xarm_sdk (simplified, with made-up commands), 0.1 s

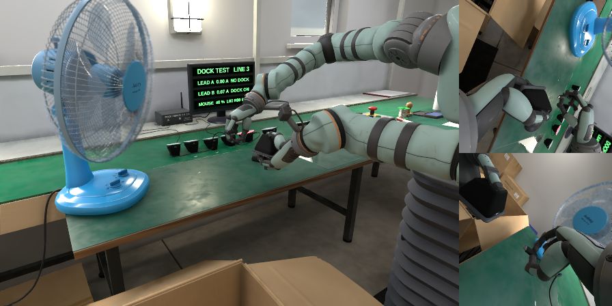R 406 -474 873, 32 5 -95, 93 15 32, 2, tips 15 28 90, 17 48 91, 5 38 52. L 385 -363 896, -19 -98 5, -29 11 95, 38, tips 12 -15 104, 17 -65 105, 4 -65 105. Camera 816 171 1118, -50 -80 -33, -85 53 -1
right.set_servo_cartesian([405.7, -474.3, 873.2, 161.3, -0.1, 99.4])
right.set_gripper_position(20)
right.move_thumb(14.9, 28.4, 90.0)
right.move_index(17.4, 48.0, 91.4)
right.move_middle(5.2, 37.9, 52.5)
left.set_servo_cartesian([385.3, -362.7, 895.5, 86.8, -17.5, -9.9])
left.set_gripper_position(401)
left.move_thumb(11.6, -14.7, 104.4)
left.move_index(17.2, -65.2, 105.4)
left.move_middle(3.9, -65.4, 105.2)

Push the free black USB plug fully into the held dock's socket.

right.set_servo_cartesian([407.4, -443.9, 879.5, 159.7, -0.2, 100.2])
right.set_gripper_position(0)
right.move_thumb(17.0, 41.4, 83.0)
right.move_index(17.4, 36.5, 84.4)
right.move_middle(5.2, 37.9, 52.4)
left.set_servo_cartesian([385.0, -363.1, 895.5, 86.8, -17.5, -9.9])
left.set_gripper_position(242)
left.move_thumb(16.7, -53.7, 88.3)
left.move_index(17.2, -37.8, 97.4)
left.move_middle(3.4, -49.7, 101.1)
